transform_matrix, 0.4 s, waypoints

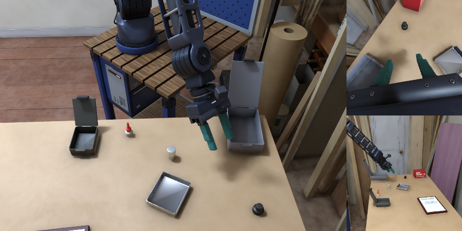R 475 627 107, 15 62 -77, 99 -10 11, 56. Camera 926 868 718, -51 -47 -72, -68 74 0
matrix: 0.010 0.989 0.150 0.475 0.777 -0.102 0.621 0.627 0.629 0.111 -0.770 0.107; gripper: 0.056

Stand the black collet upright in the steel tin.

matrix: 0.312 0.860 0.403 0.511 0.523 -0.510 0.683 0.777 0.793 -0.002 -0.609 0.043
